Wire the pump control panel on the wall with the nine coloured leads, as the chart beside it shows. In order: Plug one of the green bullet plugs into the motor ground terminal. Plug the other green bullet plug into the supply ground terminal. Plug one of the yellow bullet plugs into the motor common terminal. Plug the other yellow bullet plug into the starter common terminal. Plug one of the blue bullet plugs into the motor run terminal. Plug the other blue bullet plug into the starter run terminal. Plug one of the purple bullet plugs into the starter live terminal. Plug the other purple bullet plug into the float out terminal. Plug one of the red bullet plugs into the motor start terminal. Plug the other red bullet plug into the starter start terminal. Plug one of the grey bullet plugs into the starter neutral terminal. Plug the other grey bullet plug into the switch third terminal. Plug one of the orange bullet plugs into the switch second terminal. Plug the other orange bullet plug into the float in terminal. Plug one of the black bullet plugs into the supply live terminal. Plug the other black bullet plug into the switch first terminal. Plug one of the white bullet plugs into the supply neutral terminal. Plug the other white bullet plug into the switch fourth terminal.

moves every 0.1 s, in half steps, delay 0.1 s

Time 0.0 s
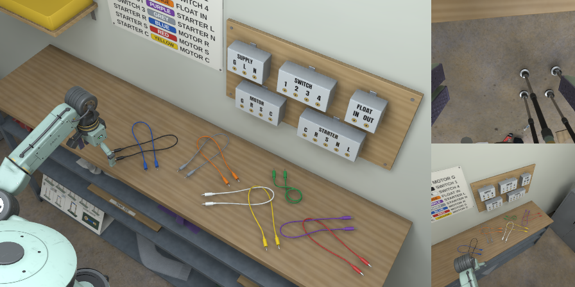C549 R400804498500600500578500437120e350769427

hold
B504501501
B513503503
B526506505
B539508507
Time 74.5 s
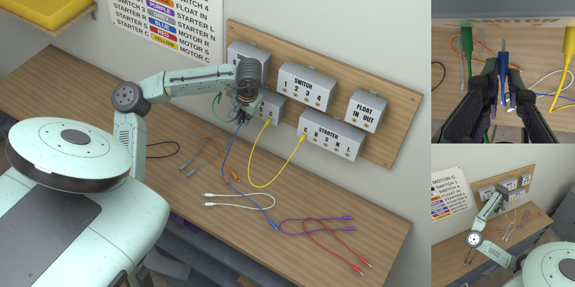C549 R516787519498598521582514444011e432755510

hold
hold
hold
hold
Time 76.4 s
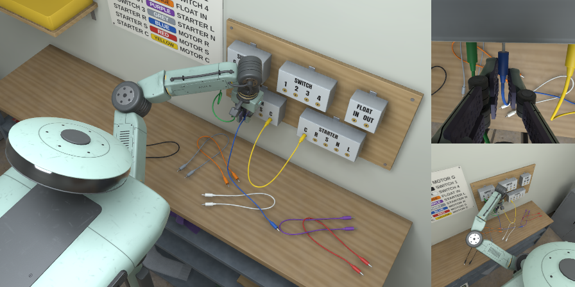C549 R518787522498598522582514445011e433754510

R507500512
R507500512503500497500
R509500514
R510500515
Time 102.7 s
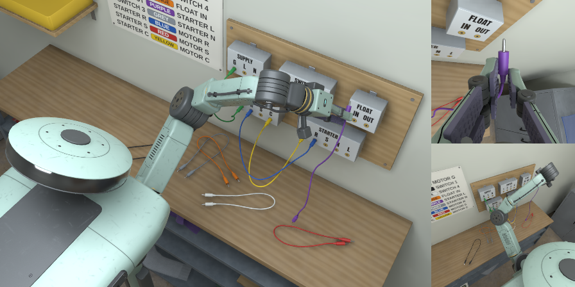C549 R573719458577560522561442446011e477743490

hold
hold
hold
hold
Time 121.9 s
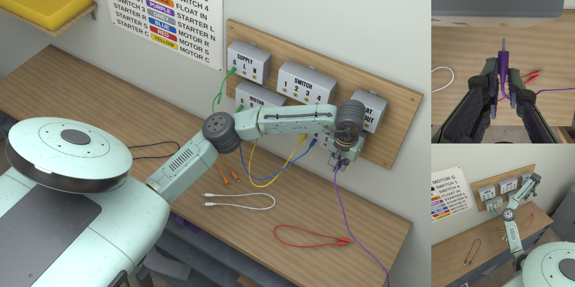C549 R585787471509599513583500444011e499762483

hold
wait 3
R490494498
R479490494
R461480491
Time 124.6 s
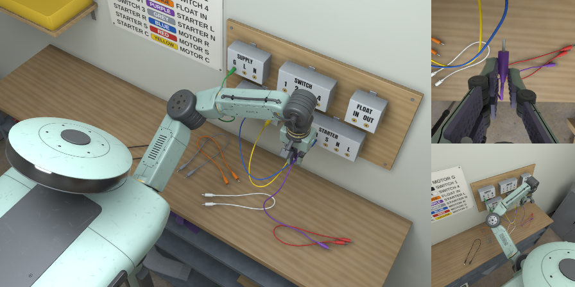C549 R552777471509599513583500444011e474755500

hold
R502500499
R509502498499500498500
R520504496497500497500
R539510493497500497500
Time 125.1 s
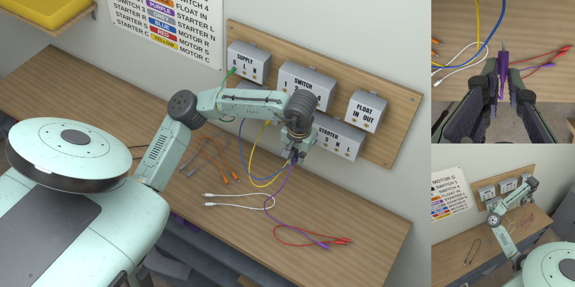C549 R554777470509599512583499444011e475756499

R553514492497500497500
R563514488e542500472
R568514487502500499500e547496466
R566516489e550500463
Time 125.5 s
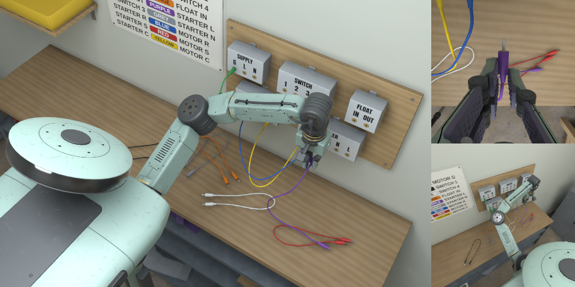C549 R567780468510599511583498444011e485756493

R564520493503500500500e549504462
R562522500
R556520505503500500500
R544518512
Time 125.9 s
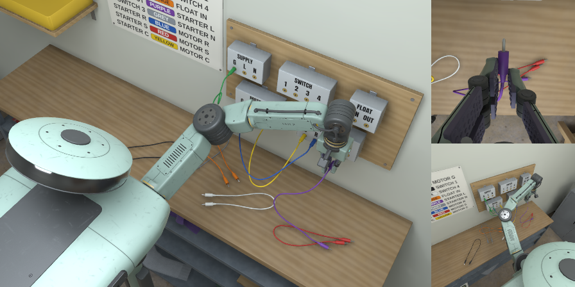C549 R580784468508599512583500444011e495758485

R533514517
R523510518
R513506512
hold
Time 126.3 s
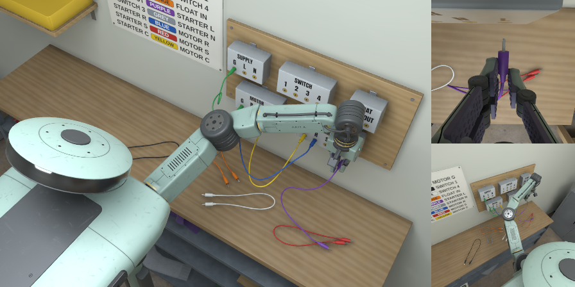C549 R585787471509599513583500444011e498759482

hold
R498500501
hold
R500500500
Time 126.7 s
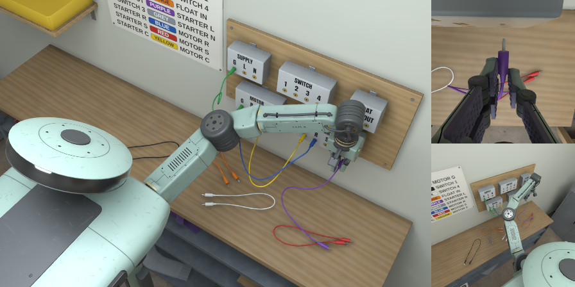C549 R585787471509599513583500444011e498759483

hold
hold
R503500503
R505500506502500499500
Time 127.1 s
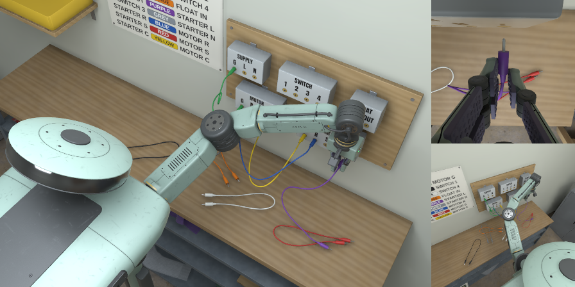C549 R586787472509599513583500444011e498759482

R508500509
R508500509
R506500510
R506500510
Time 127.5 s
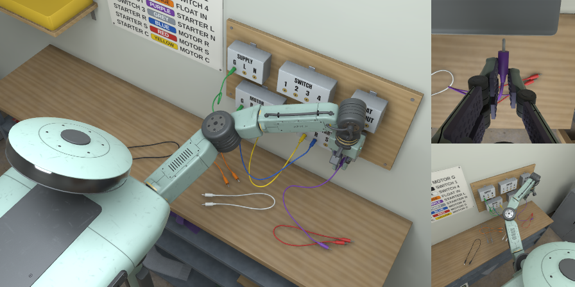C549 R587787473509599513583500444011e499759482

R506500510502500499500
R508500509504500499500
R508500509
R509500511503500497500
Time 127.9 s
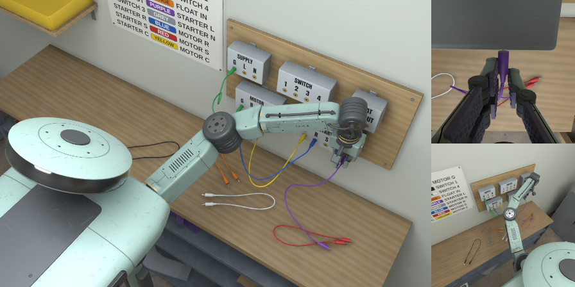C549 R588787475509598515583501444011e500759481

R510500512
R510500515
R511500517
R513502518
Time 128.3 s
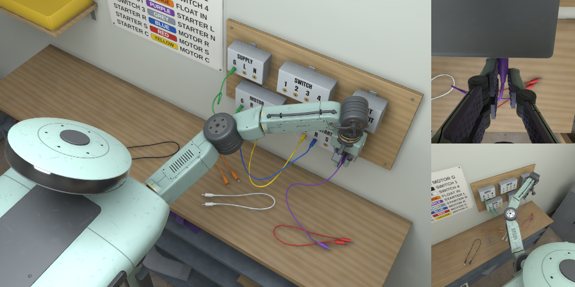C549 R589787476509599515583500444011e500760480

R511502517
R511502517
R510502515
R507502512
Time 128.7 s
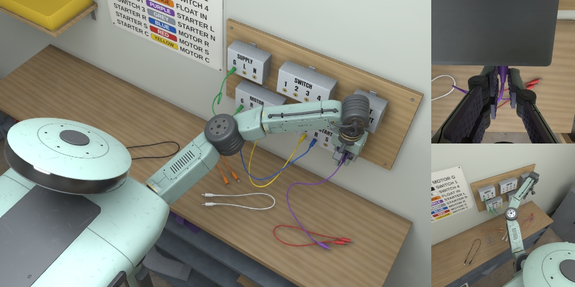C549 R589787476509599514583501444011e501760479

R505502509
R504502507
R502502506
hold
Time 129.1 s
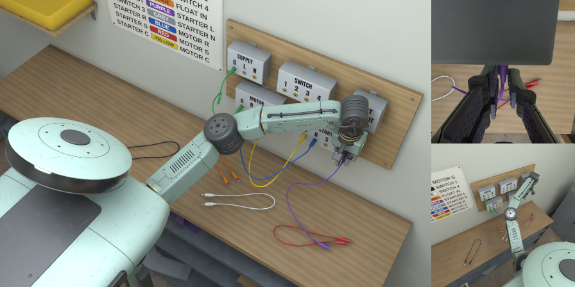C549 R589787476510598515583500444011e500760480

R504502507
hold
Re496492501
R503502503
R500502500
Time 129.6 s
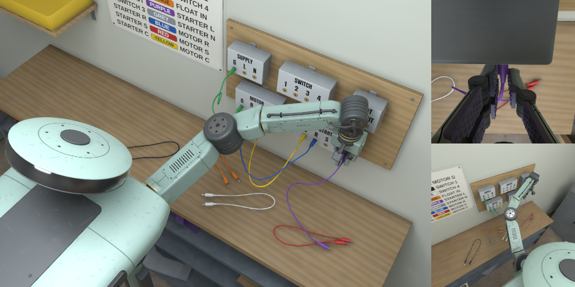C549 R589787476510598515583500444011e500759480

R499502498
R497502497500500500510
R497502497500500500508
hold
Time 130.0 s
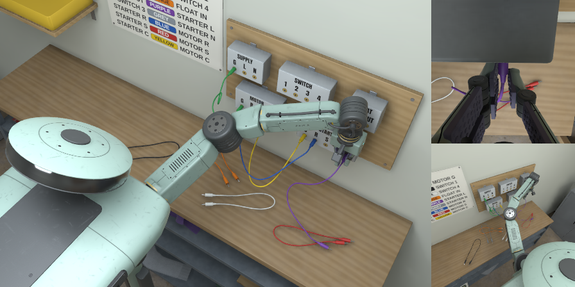C549 R589787476511598516583500444013e499759481

hold
hold
hold
R497492497
R495484494
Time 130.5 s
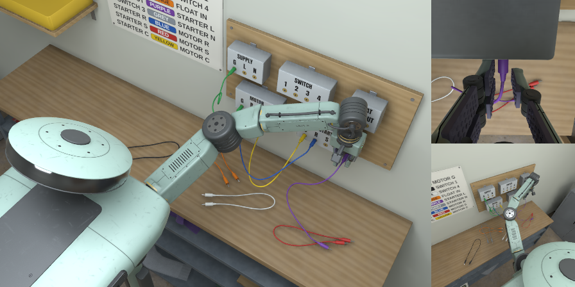C549 R589787476511598516583500444019e499759481

R491474486
R486468478
R475470461499500498500
R461476444497500497500
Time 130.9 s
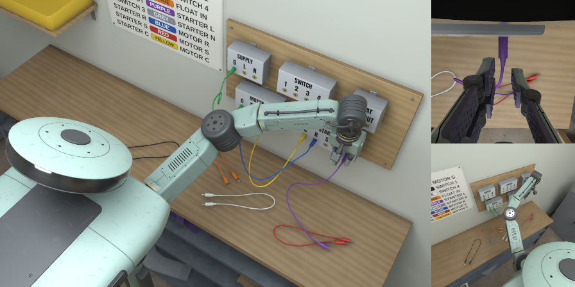C549 R585781471511598515583499444019e498756481

R449486428492500494500e468490530
R442494413489500491500
R436500405487502488500
R433502402483502486500
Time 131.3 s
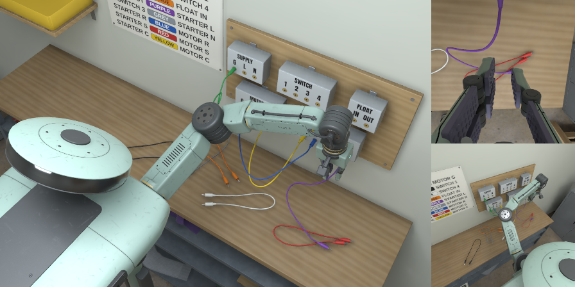C549 R573779453519598510582490444019e490756488

R437504407483502486500e472512532
R445502416485502489500e477506522
R458502438488502492500
R472502458491502495500
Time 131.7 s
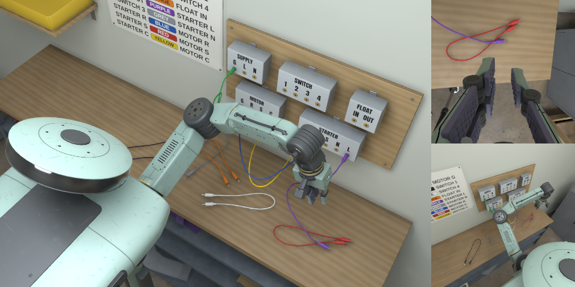C549 R562779435528596500580476444019e485757493

R486502480
hold
hold
hold
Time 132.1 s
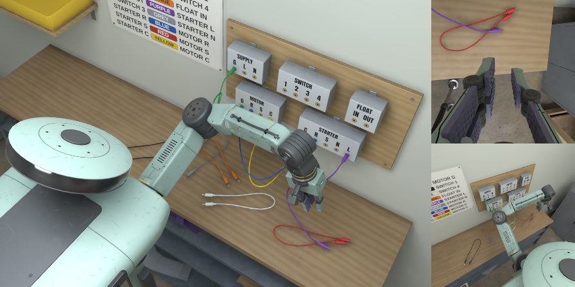C549 R560779433529596498579474445019e485758494

B500498500
B502491500
B506482500
B510474500
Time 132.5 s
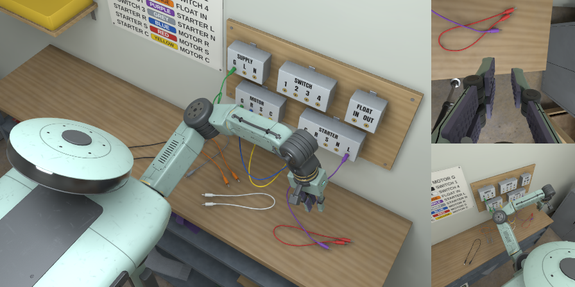C549 R563779432529596497579474445019e489758493

B511468500
B512465500
B512465500
B511468500
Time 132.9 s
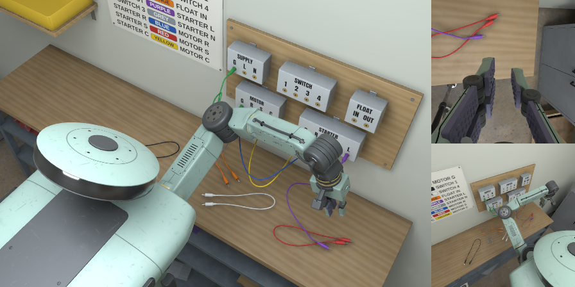C549 R578779428529596497579474445019e503758489

B509474500
B507482500
R497498500 B503491500
hold
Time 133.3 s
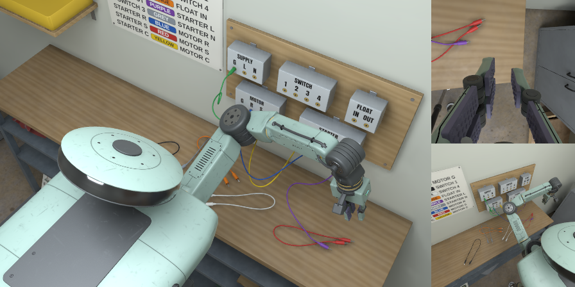C549 R587779425529596498579475445019e512758486

hold
hold
hold
hold
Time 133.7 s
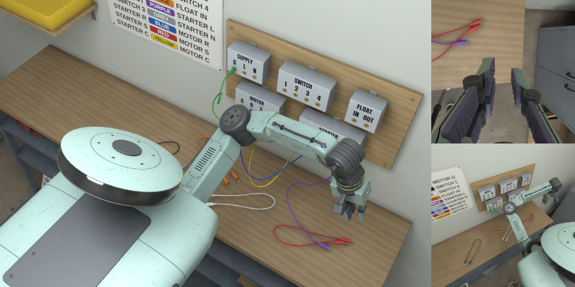C549 R587779425529596497579475445019e512758486

hold
R492500506503510500500
R486508514507524502523
R483528520511542507500
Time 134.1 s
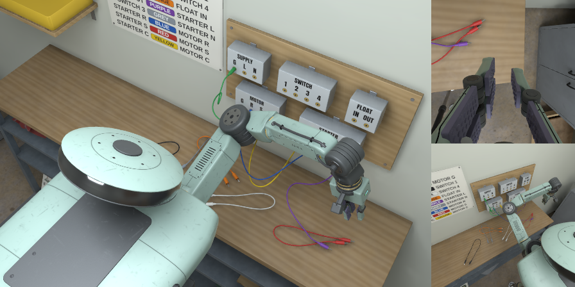C549 R585780427528596497574476438021e511759488

R485550520514556507500
R493568514515564508500e491528518
R498580507515568508500e492518512
R501586504515570508500e501530510
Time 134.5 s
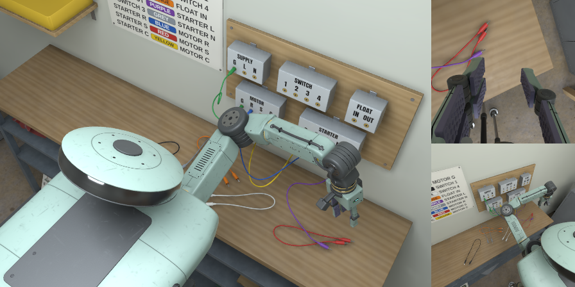C549 R583793430521598496539488409042e510766491

R502588506514572507500e511550509
R503586503511572507500e512554508
R501586504509570508500e509552505
R493582511508566506500
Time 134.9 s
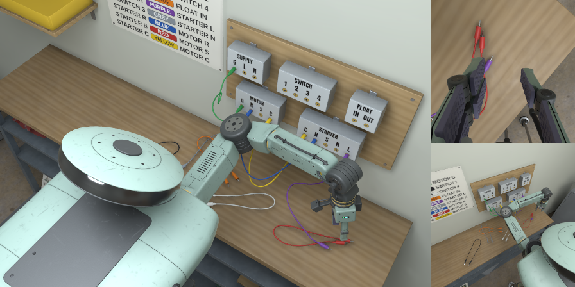C549 R584813431513599496488497401042e512777493

R487576519507560505500
R473568530504548505500
R464556538504534505500
R466540534503522503500e464522525
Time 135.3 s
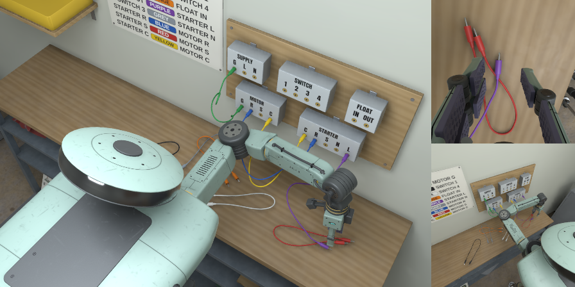C549 R579827437508600495453500412042e507787497

R478524524501514502500e470508517
R489510512e486504509
hold
hold
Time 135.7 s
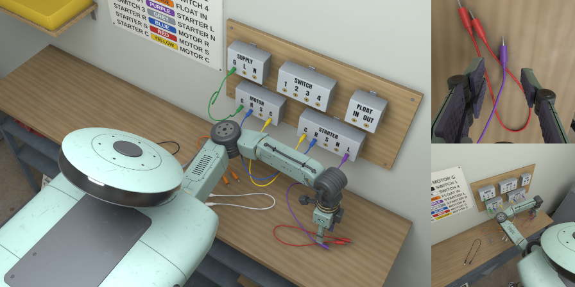C549 R576830440507600495448500415042e503789500

hold
hold
hold
hold
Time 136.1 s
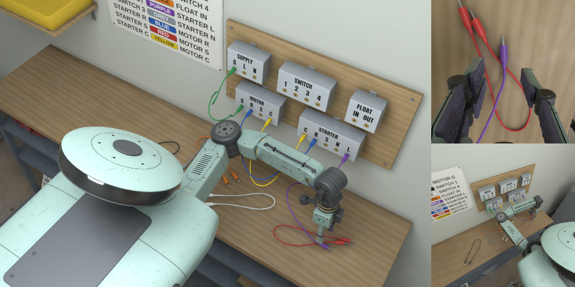C549 R576831440507600495448500415042e503789499

hold
R500514500506498498477
R499530498513498497500
R499546496520496496500
R499556496522496495500
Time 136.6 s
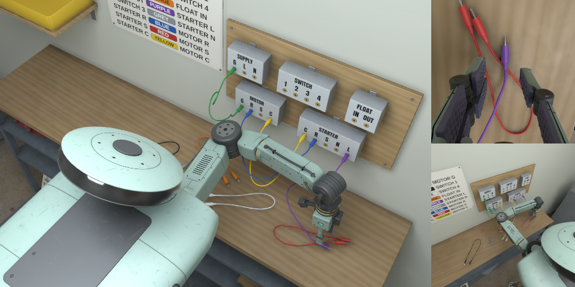C549 R575835440509600502449506414033e505789499

R497554497516496497500
R499540498507498499500e506506498
R500526500
R500514500
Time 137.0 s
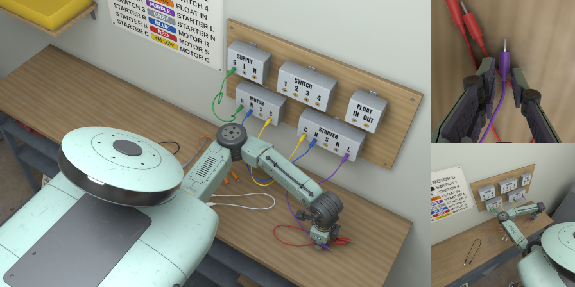C549 R575845439510599512451515414019e507790498

R500506500
hold
hold
hold
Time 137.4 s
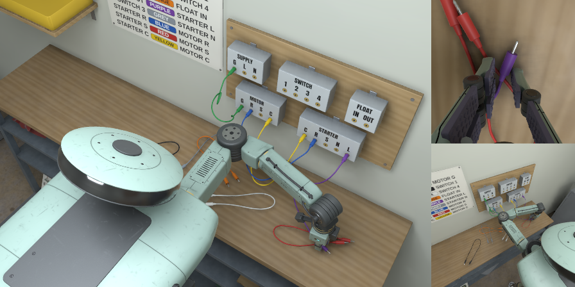C549 R575846439510599512451515414019e507791498

hold
hold
R500502500500500500481
hold
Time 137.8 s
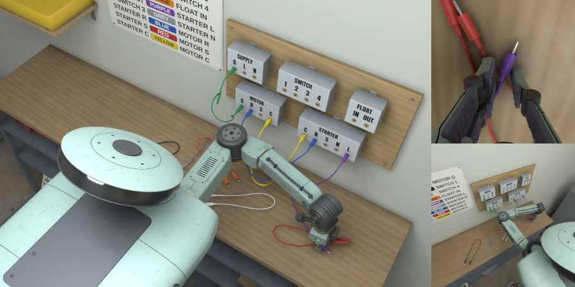C549 R575846439510599512451515414019e507791498

hold
hold
hold
hold
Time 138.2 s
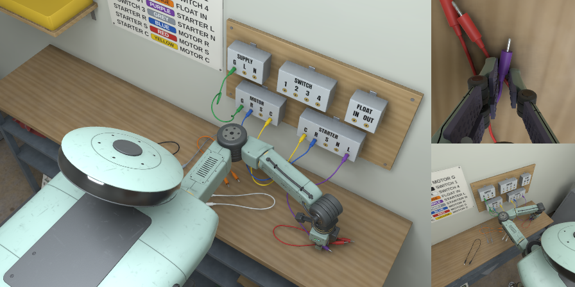C549 R575846439510599512451515414011e507791498

hold
hold
hold
R500502500500500500510
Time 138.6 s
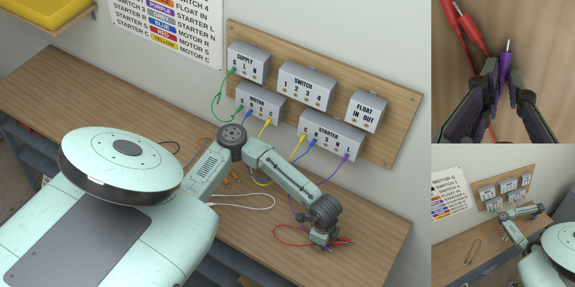C549 R575846439510599512451515414011e507791498

R500502500500500500509
hold
hold
hold
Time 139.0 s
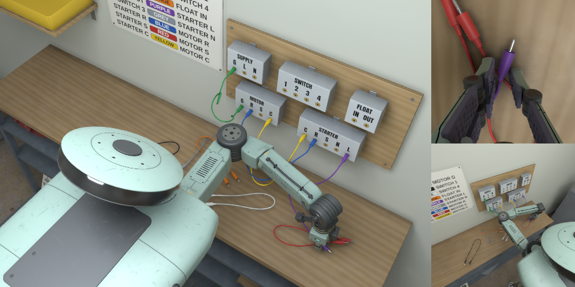C549 R575846439511599512451516414019e507791498

hold
hold
hold
hold
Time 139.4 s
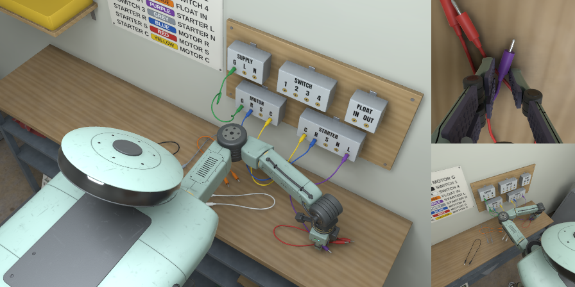C549 R575846439510599512451515414019e507791498

R502498499500514500500
R504496499500530500500
R504496499499536498500
R504498499499532498500
